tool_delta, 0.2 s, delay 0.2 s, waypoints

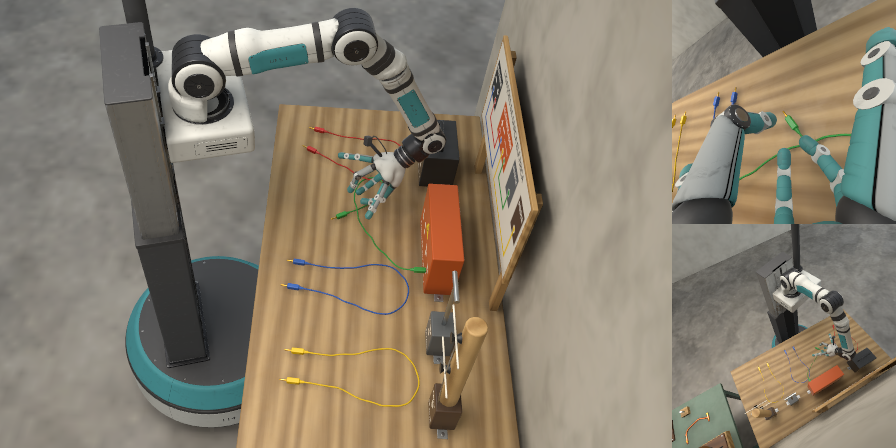R 132 1513 1292, -72 66 -23, 62 75 21, 40, tips 0 -28 147, 112 -37 129, 17 22 147, -16 23 147, -113 -37 129. Base. Camera 1600, 4 79 61, 100 -5 0

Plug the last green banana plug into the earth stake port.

R499500508494499499500t500500500i500500500m499500500r500500500l500500500 B500500500
